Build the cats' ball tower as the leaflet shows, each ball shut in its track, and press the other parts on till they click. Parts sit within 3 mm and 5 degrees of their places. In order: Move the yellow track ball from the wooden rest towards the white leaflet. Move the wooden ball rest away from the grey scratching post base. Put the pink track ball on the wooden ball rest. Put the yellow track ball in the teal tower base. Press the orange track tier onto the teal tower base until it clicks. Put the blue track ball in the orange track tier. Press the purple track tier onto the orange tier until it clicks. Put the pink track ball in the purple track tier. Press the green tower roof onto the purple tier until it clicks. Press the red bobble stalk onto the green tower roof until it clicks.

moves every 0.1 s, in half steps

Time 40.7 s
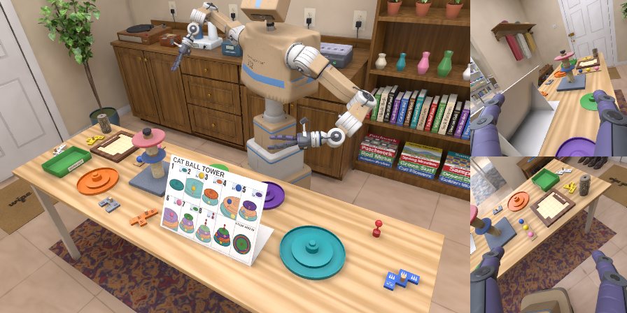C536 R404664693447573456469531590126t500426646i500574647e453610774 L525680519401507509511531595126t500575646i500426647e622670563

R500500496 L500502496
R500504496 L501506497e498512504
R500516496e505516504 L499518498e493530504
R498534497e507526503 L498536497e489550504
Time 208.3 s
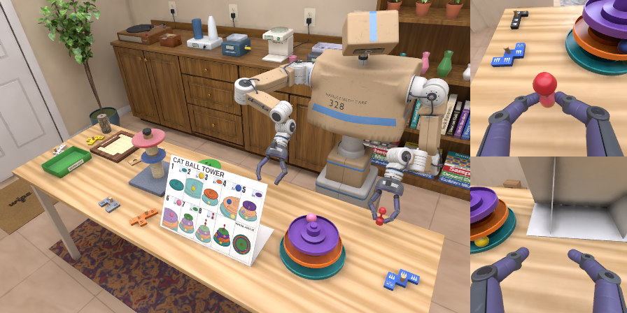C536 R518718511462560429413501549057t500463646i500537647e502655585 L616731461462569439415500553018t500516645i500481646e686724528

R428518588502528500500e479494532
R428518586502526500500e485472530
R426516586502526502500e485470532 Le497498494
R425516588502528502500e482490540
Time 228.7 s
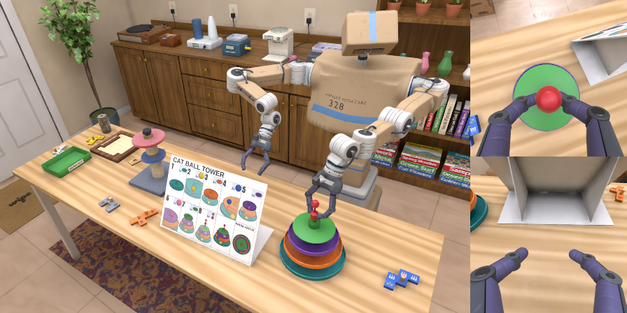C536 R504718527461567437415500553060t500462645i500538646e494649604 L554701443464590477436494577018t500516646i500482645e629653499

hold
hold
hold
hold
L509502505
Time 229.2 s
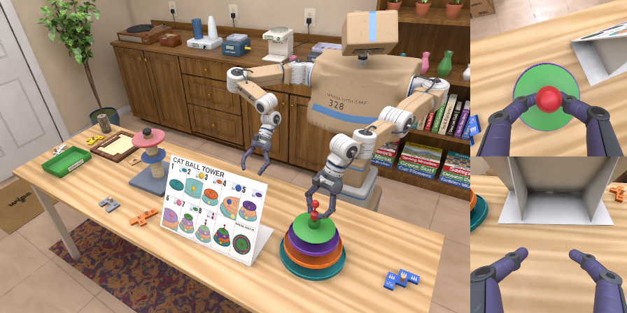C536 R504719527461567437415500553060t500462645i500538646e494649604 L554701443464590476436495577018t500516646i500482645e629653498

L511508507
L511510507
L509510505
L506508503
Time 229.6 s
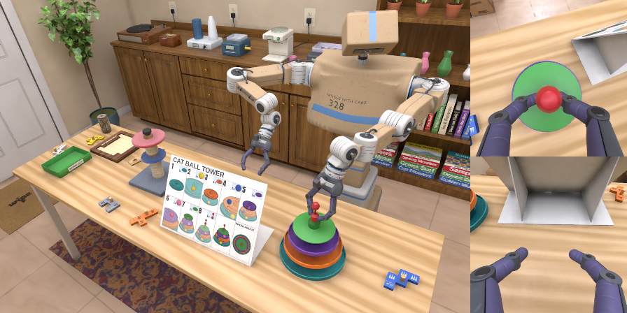C536 R504718527461567437415500553060t500462645i500538646e494649604 L554704443464590476436495577018t500517646i500482645e629656498

L507508505
hold
hold
hold
Lt500473487i500541475
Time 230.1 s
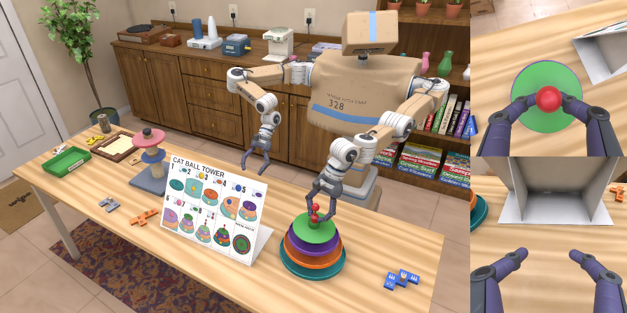C536 R504718527461567437415500553060t500462645i500538646e494649604 L554705443464590476436495577018t500517646i500482645e629657498

L507498505
L509504505
L509512505
L511516505
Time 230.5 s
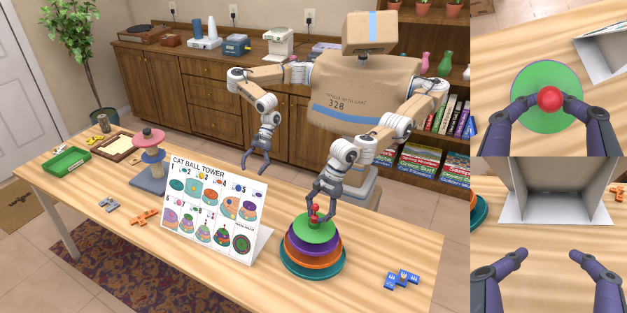C536 R504718527461567437415500553060t500462645i500538646e494649604 L554706443464590476436495577018t500517646i500483644e630658498

L511522507
L511528507
L513534507t500471484i500537480
hold
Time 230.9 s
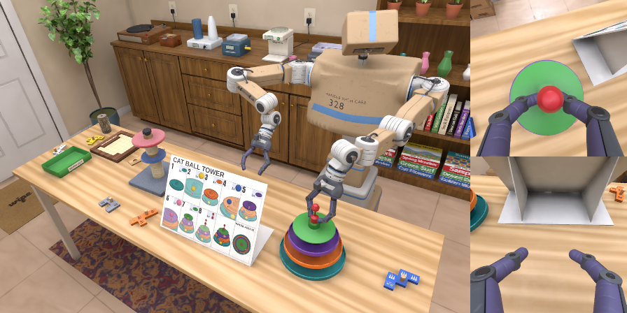C536 R504718527461567437415500553060t500462645i500538646e494649604 L554706443462589475436495577018t500517646i500482644e630662498

L511530507
L509516505
L509502505
L506494503
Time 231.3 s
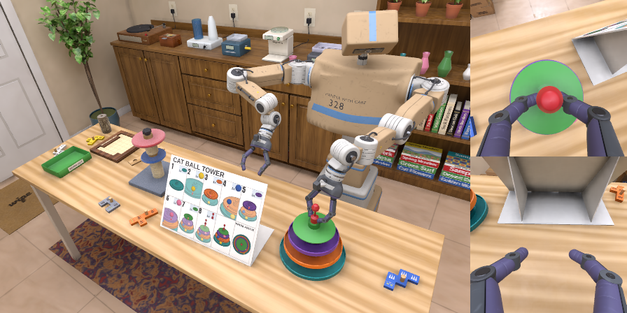C536 R504719527461567437415500553060t500462645i500538646e494649604 L554706443463590476436495577018t500517645i500482644e630660498

L506488503
hold
Li500538478
L507490505
hold
L507490505
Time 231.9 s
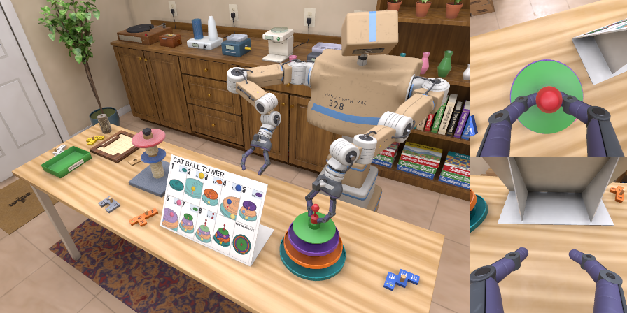C536 R504718527461567437415500553060t500462645i500538646e494649604 L554706443464590476436495577018t500517645i500482645e629658498

L509486505
L509484505
L509486505
hold
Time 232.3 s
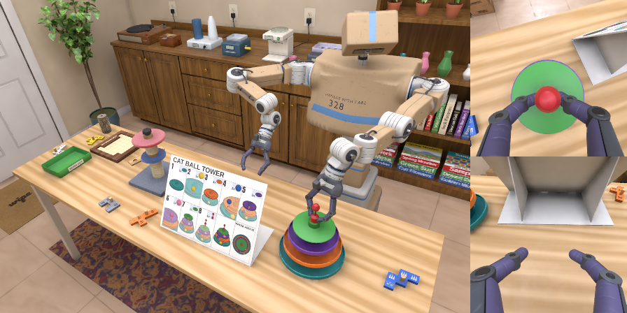C536 R504718527461567437415500553060t500462645i500538646e494649605 L554704443464590476436495577018t500517645i500482645e629657498

hold
L507492505
hold
hold
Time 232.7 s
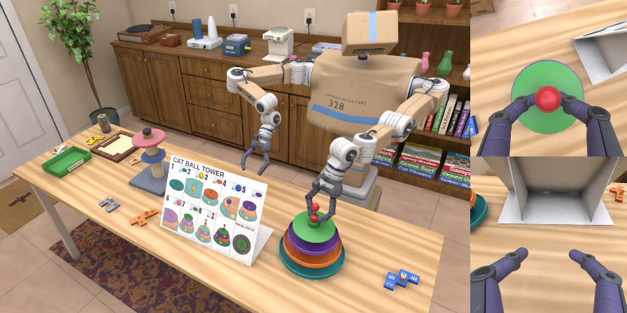C536 R504718527461567437415500553060t500462645i500538646e494649605 L554704443464590476436495577018t500517645i500482645e629657498

hold
hold
hold
hold
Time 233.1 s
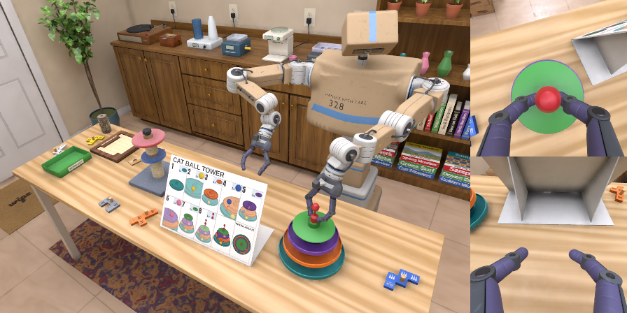C536 R504719527461567437415500553060t500462645i500538646e494649605 L554704443464590476436495577018t500517645i500482645e629657498

hold
hold
hold
hold
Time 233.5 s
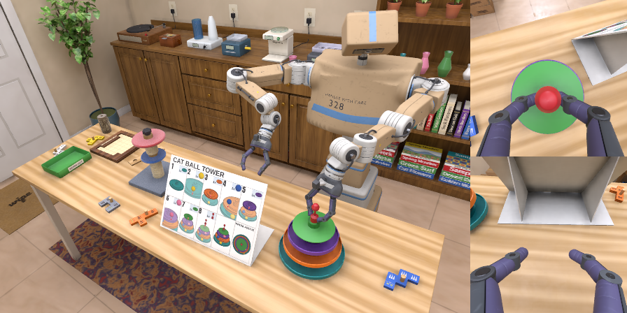C536 R504719527461567437415500553060t500462645i500538646e494649605 L554704443464590476436495577018t500517645i500482645e629657498

hold
hold
hold
hold
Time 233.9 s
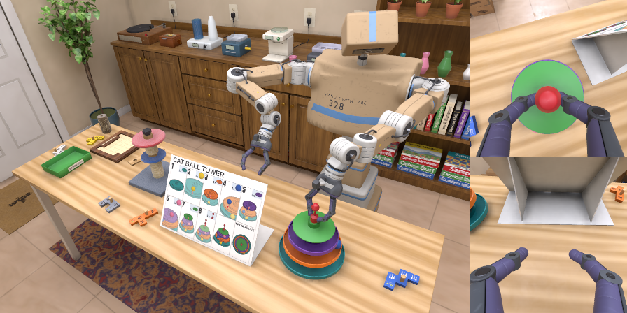C536 R504719527461567437415500553060t500462645i500538646e494649605 L554704443464590476436495577018t500517645i500482645e629657498

hold
hold
hold
hold
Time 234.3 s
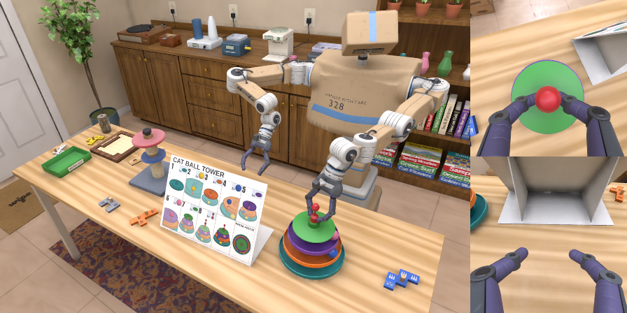C536 R504719527461567437415500553060t500462645i500538646e494649605 L554704443464590476436495577018t500517645i500482645e629657498

Lt500472485i500539477
hold
hold
hold
